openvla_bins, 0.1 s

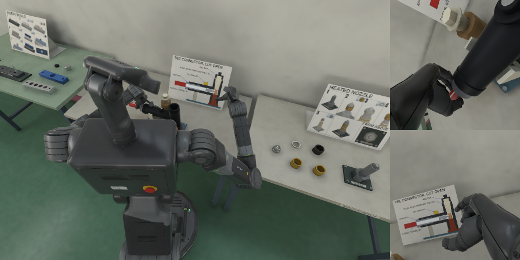R 144 -196 1038, -56 -14 82, 66 -67 34, 46, tips 15 5 124, 16 88 125, 7 43 74, -10 40 66, -21 39 60. L -361 -154 1223, -48 54 68, -35 59 -72, 23, tips 15 -27 124, 21 -65 126, 4 -66 125, -13 -61 121, -27 -62 110. Base. Camera 996, 3 -61 -79

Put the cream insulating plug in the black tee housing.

112 124 138 123 131 117 96 128 125 128 128 131 128 128 128 128 128 128 128 128 128 128 128 128 128 128 128 128 23 128 128 128 128 128 128 128 128 128 128 128 128 128 128 128 128 128 128
